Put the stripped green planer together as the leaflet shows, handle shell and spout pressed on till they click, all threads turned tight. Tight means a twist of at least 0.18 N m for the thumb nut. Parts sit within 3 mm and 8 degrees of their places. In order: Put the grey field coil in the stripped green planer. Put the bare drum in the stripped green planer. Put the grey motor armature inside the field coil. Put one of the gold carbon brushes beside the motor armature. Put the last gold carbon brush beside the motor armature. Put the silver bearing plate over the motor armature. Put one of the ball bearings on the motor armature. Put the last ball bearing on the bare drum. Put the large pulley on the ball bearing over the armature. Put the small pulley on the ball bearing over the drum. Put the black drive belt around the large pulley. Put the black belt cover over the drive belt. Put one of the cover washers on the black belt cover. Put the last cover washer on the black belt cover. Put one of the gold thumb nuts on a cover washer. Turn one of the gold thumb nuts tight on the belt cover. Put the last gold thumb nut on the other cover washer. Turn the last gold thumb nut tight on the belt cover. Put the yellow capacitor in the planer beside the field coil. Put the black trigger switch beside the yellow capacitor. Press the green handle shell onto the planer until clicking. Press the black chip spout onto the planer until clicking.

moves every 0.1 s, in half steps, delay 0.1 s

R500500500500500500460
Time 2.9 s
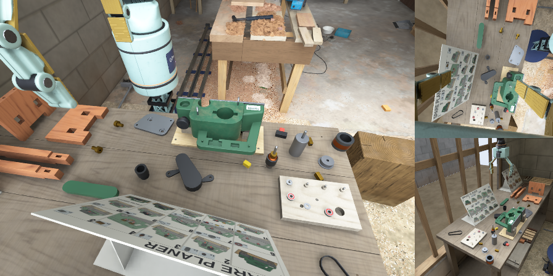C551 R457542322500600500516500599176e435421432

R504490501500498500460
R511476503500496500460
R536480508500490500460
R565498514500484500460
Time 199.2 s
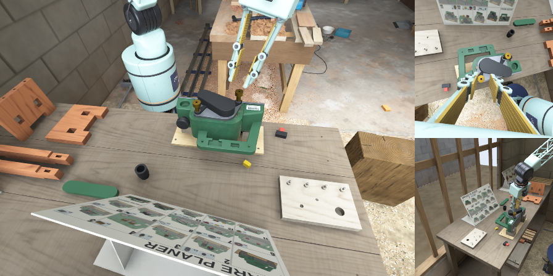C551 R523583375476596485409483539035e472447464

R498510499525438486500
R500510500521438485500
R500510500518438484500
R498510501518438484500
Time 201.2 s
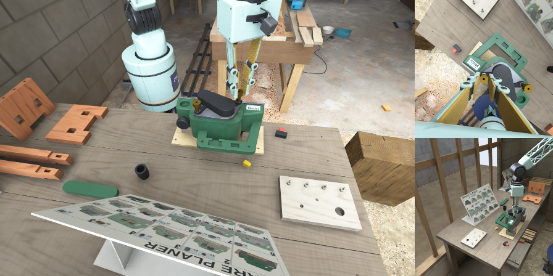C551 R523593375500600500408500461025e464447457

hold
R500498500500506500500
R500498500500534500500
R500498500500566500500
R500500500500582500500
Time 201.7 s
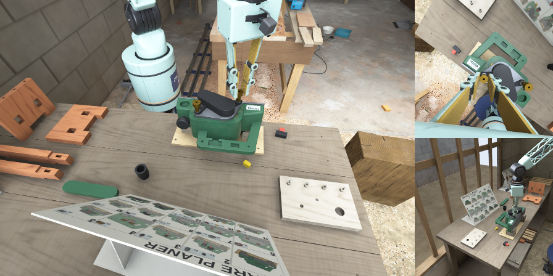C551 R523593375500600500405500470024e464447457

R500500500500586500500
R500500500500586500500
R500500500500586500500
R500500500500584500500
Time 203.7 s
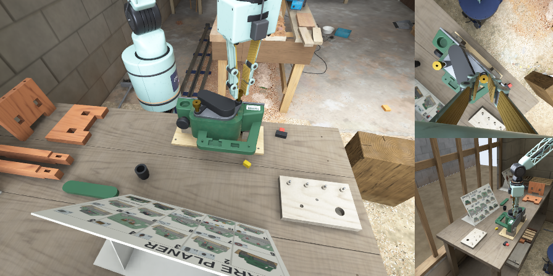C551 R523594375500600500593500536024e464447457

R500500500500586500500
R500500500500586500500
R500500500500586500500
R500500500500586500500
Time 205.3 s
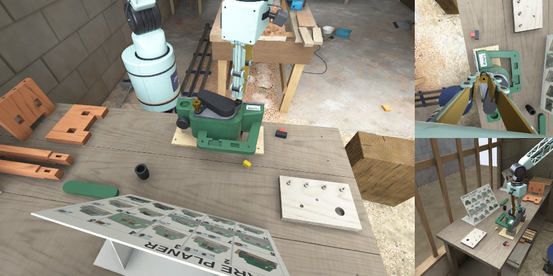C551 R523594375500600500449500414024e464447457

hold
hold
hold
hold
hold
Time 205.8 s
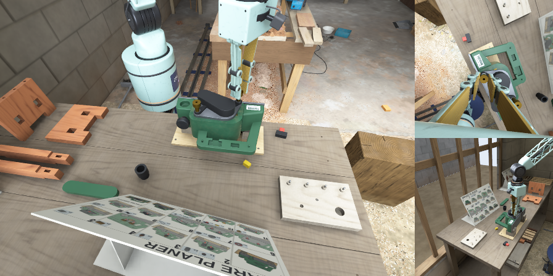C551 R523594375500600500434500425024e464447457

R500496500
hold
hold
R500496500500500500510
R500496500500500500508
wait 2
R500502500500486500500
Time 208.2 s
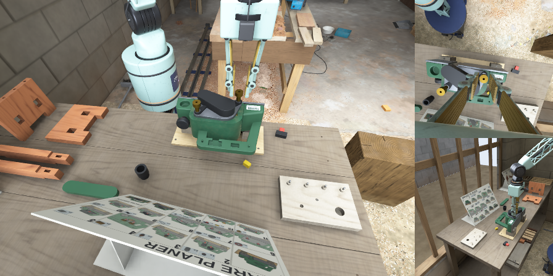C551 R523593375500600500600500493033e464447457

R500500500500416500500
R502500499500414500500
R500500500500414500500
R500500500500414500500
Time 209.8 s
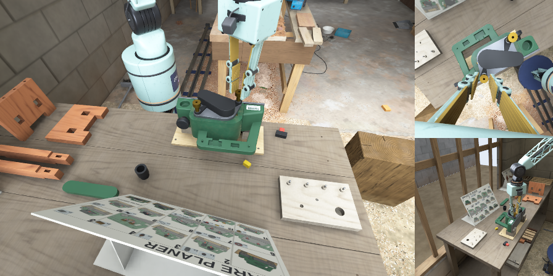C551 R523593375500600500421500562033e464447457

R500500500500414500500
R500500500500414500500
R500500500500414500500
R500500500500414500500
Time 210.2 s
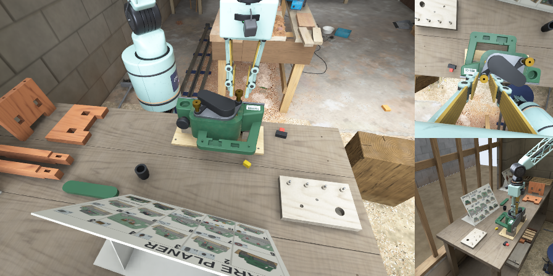C551 R523593375500600500400500504033e464447457

R500500500500416500467
R500500500500436500500
R500500500500470500500
hold
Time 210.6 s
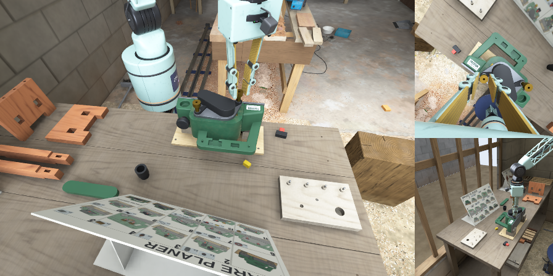C551 R523593375500600500408500462026e464447457

hold
R500500500500522500500
R500500500500554500500
R500500500500578500500
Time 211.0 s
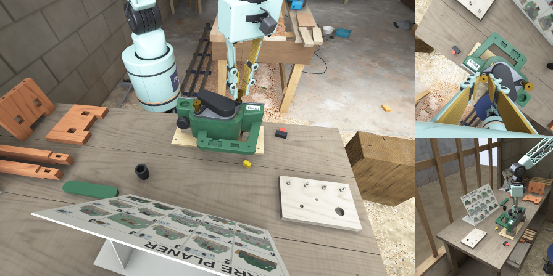C551 R523593375500600500403500478025e464447457

R500500500500586500500
R500500500500586500500
R500500500500586500500
R500500500500586500500
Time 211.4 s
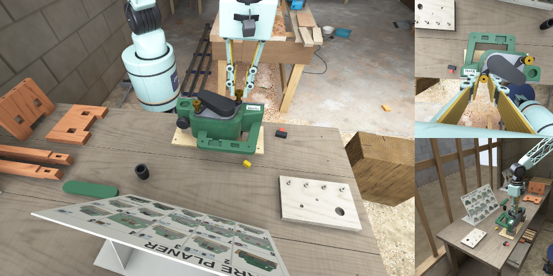C551 R523593375500600500405500531025e464447457

R500500500500586500500
R500500500500586500500
R500500500500586500500
R500500500500586500500
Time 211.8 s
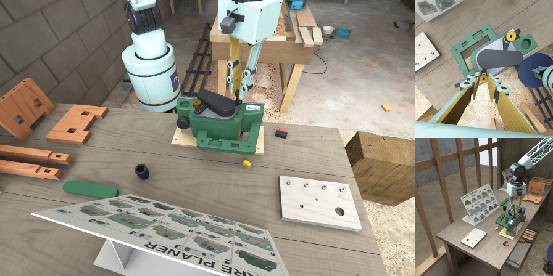C551 R523593375500600500447500585025e464447457

R500500500500586500500
R500500500500586500500
R500500500500586500500
R502500499500586500500
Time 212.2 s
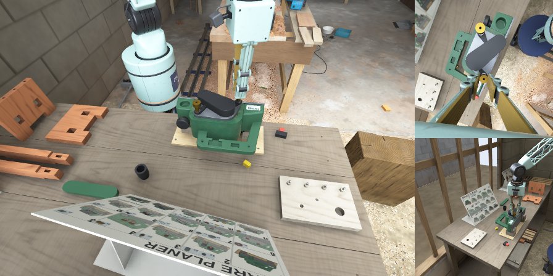C551 R523593375500600500498500600025e464447457

R502500499500584500500
R502500499500586500500
R500500500500586500500
R500500500500586500500
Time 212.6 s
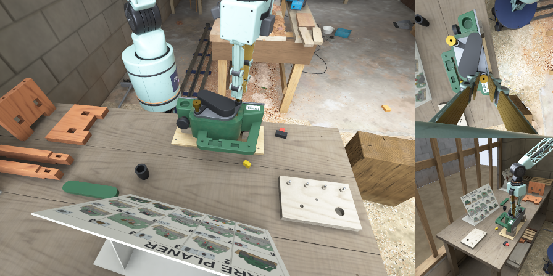C551 R523593375500600500563500578025e464447457

R500500500500586500500
R502500499500584500500
R502500499500586500500
R500500500500586500500
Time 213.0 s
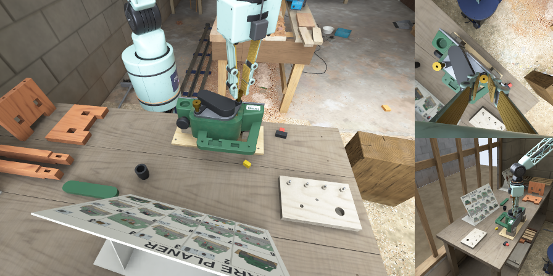C551 R523593375500600500596500527025e464447457

R500500500500586500500
R500500500500586500500
R500500500500586500500
R500500500500586500500
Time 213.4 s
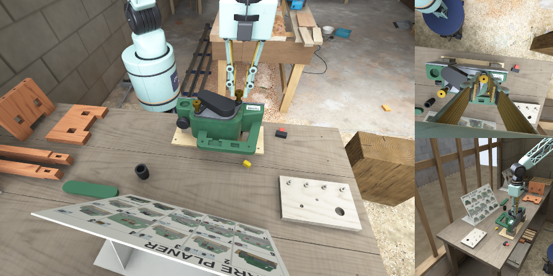C551 R523593375500600500596500474025e464447457

R500500500500586500500
R500500500500586500500
R500500500500584500500
R500500500500584500500
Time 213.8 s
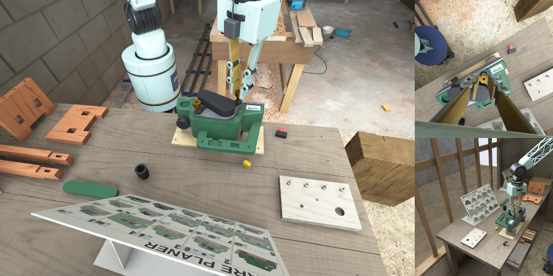C551 R523593375500600500563500423025e464447457

R500500500500586500500
R500500500500588500500
R500500500500586500500
R500500500500586500500
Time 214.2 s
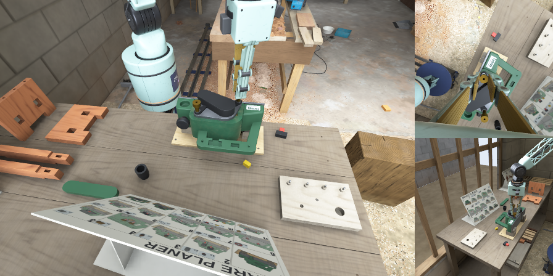C551 R523593375500600500507500400025e464447457

R500500500500586500500
R500500500500586500500
R500500500500582500500
R500500500500554500500
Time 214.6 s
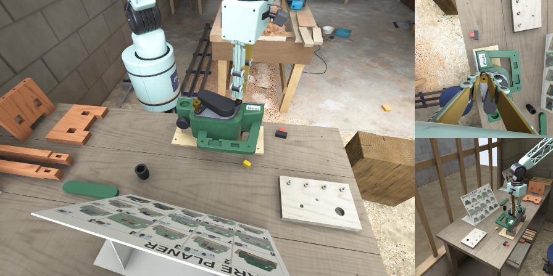C551 R523594375500600500448500415025e464447457

R500500500500522500500
hold
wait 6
R500502500500500500510
R500502500500500500508
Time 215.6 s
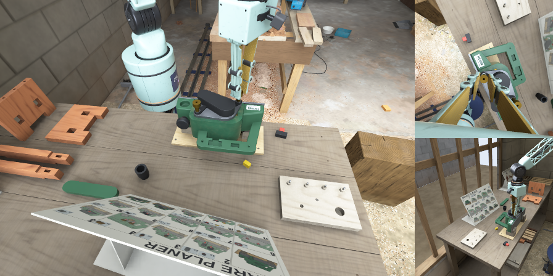C551 R523594375500600500434500425025e464447457

hold
hold
hold
hold
R500498500500484500500
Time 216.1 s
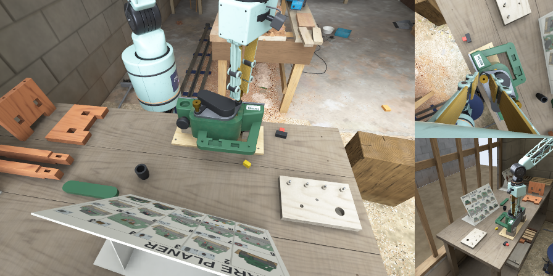C551 R523594375500600500434500425033e464447457

R500500500500452500500
R500500500500426500500
R500500500502416499500
R500500500502414499500
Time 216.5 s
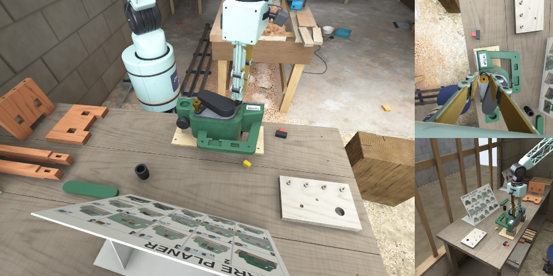C551 R523594375500600500466500406033e464447457

R500500500500414500500
R500500500500414500500
R500498500500414500500
R500500500500414500500
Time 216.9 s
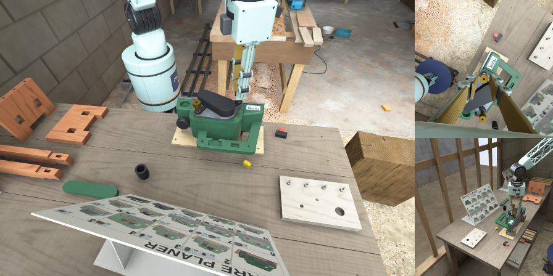C551 R523594375500600500535500406033e464447457

R500500500500414500500
R500500500500414500500
R500500500500414500500
R500500500500414500500
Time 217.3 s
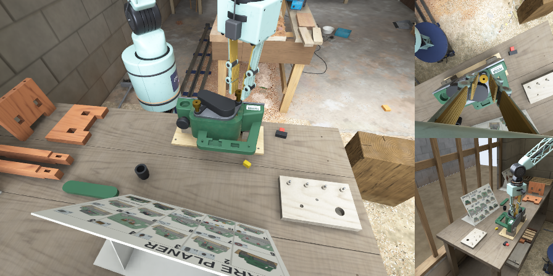C551 R523594375500600500578500437033e464447457

R500500500500414500500
R500500500500416500500
R500500500500416500500
R500500500500414500500
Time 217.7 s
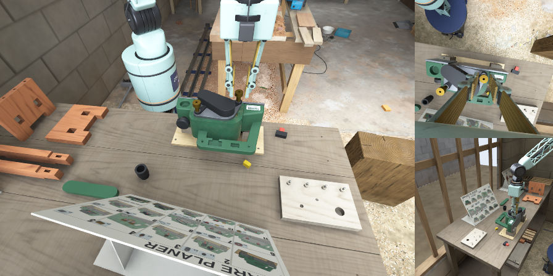C551 R523594375500600500600500501033e464447457

R500500500500414500500
R500500500500414500500
R500500500500414500500
R500500500500414500500
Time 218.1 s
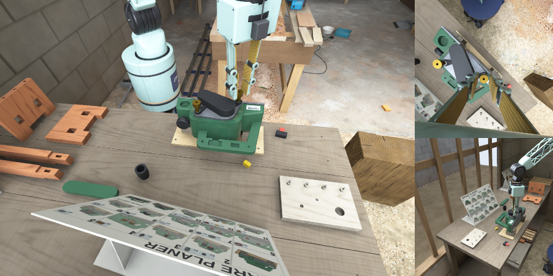C551 R523594375500600500585500553033e464447457

R500500500500414500500
R500500500500416500500
R500500500500414500500
R500500500500414500500
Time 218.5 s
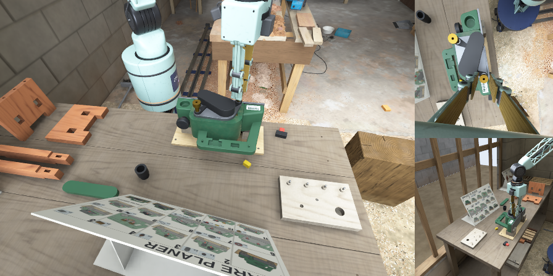C551 R523594375500600500539500592033e464447457

R500500500500414500500
R500500500500414500500
R500500500500416500500
R500500500500414500500
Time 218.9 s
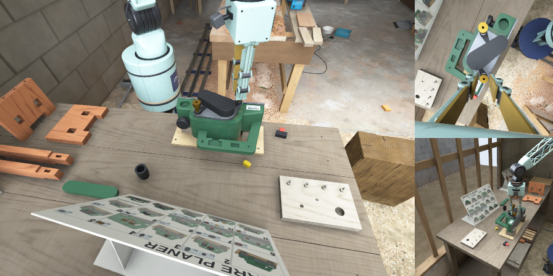C551 R523594375500600500477500597033e464447457

R500500500500414500500
R500500500500414500500
R500500500500416500500
R500500500500416500500
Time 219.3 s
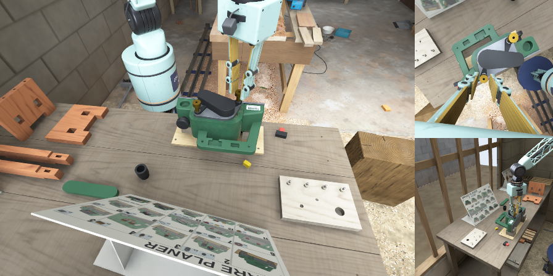C551 R523594375500600500420500561033e464447456

R500500500500414500500
R500500500500414500500
R500500500500414500500
R500500500500414500500
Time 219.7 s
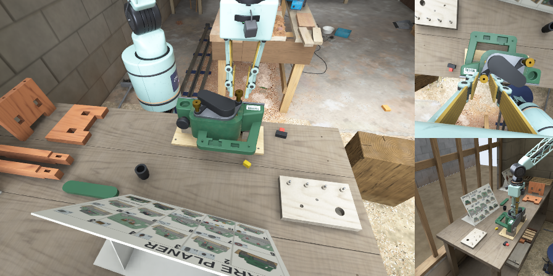C551 R523594375500600500401500511033e464447457

R500500500499416498467
R500500500500440500500
R500500500500472500500
hold
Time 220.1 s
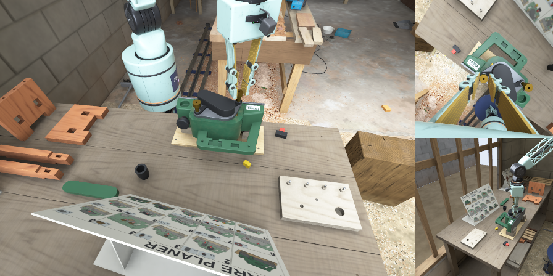C551 R523594375500600500408500462025e464447457

hold
R500500500500526500500
R500500500500560500500
R500500500500582500500
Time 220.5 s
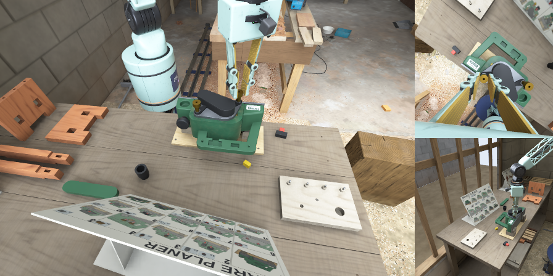C551 R523594375500600500404500472025e464447457

R500500500500586500500
R500498500500586500500
R500498500500584500500
R500498500500586500500
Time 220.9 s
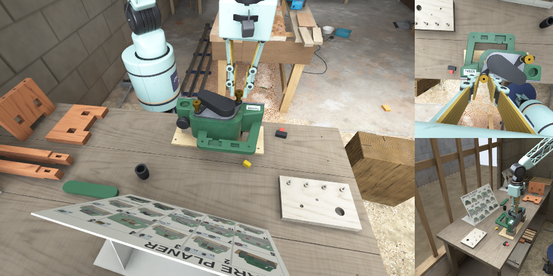C551 R523594375500600500408500540025e464447457

R500498500500586500500
R500498500500586500500
R500498500500586500500
R500496500500586500500
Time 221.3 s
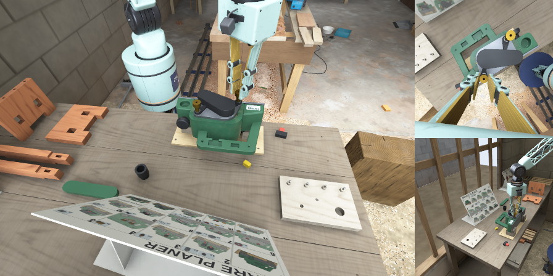C551 R523594375500600500448500586025e464447457

R500496500500586500500
R500496500500586500500
R500496500500586500500
R500496500500586500500
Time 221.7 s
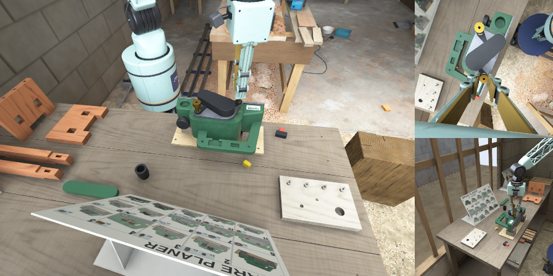C551 R523594375500600500500500600025e464447457

R500496500500586500500
R500496500500586500500
R500496500500586500500
R500496500500586500500
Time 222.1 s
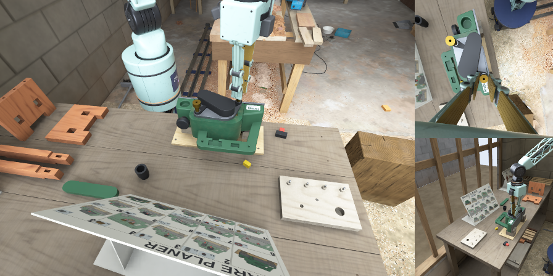C551 R523594375500600500564500577025e464447457

R500496500500586500500
R500496500500584500500
R500496500500586500500
R500496500500586500500
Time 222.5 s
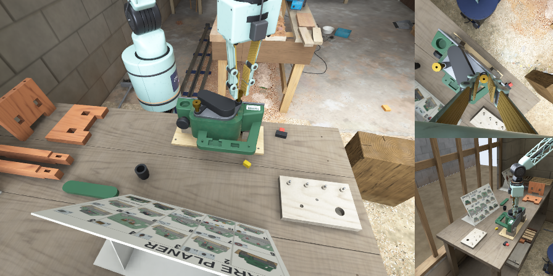C551 R523594375500600500594500534025e464447457

R500496500500586500500
R500496500500586500500
R500496500500586500500
R500496500500586500500
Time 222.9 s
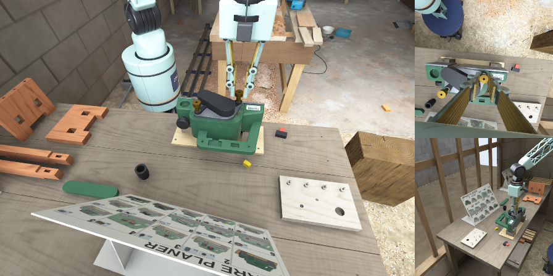C551 R523594375500600500596500472025e464447457

R500496500500586500500
R500496500500586500500
R500496500500586500500
R500496500500586500500
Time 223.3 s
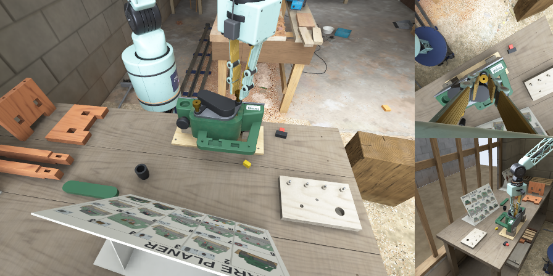C551 R523594375500600500556500417025e464447457

R500496500500584500500
R500496500500584500500
R500496500500586500500
R500496500500586500500
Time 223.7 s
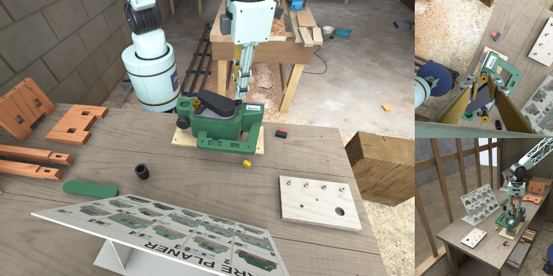C551 R523594375500600500498500400025e464447457

R500496500500586500500
R500496500500586500500
R500494500500580500500
R500494500500552500500
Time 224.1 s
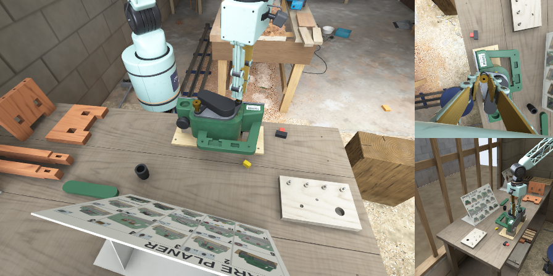C551 R523594375500600500441500419025e464447457

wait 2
R500494500500500500500
hold
R500494500500500500510
R500494500500500500508
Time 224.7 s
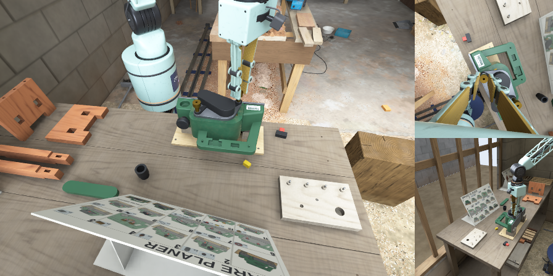C551 R523594375500600500434500425025e464447457

hold
R500500500
R500504500500494500500
R500502500500466500500
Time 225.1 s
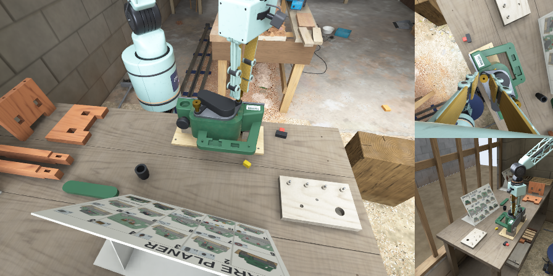C551 R523593375500600500435500424033e464447457

R500502500500434500500
R500502500500416500500
R500502500500414500500
R500500500500414500500
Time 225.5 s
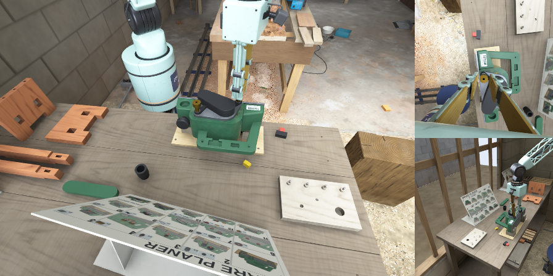C551 R523594375500600500475500403033e464447457

R500500500500414500500
R500500500500414500500
R500502500500414500500
R500502500500414500500
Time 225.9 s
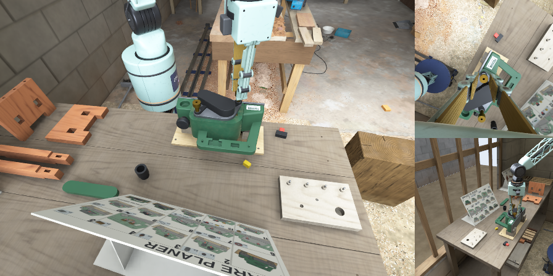C551 R523594375500600500536500407033e464447457

R500502500500414500500
R500500500500414500500
R500500500500414500500
R500500500500414500500
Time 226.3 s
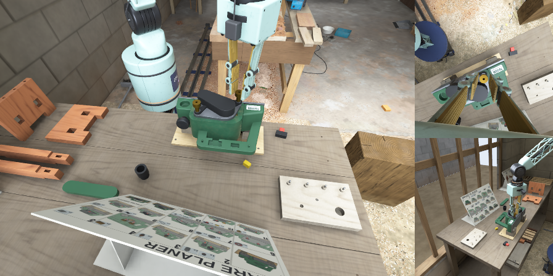C551 R523594375500600500583500445033e464447457

R500500500500414500500
R500500500500416500500
R500500500500416500500
R500500500500414500500
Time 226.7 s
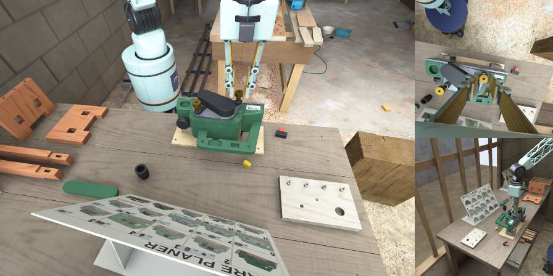C551 R523594375500600500600500496033e464447457

R500500500500414500500
R500500500498416501500
R500500500498416501500
R501500502500414500500
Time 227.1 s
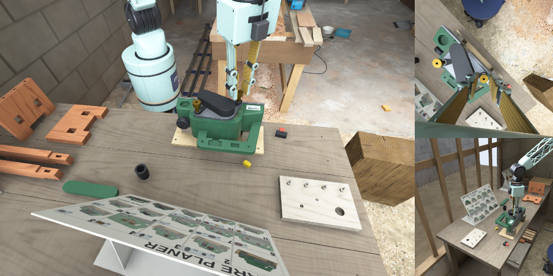C551 R523594375500600500584500554033e464447457

R500500500501414502500
R500500500500414500500
R500500500500414500500
R500500500500414500500
